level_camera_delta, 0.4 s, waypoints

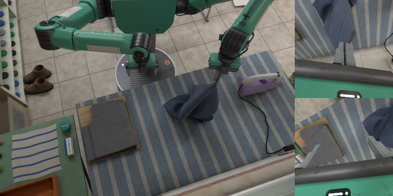R -30 877 486, 0 100 0, 100 0 6, 110. L 290 827 433, -3 98 -17, 99 0 -15, 3. Base. Camera 2037, -1 93 38, 100 1 0

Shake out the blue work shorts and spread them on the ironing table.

R500500500500500500500 L500463500499500500501
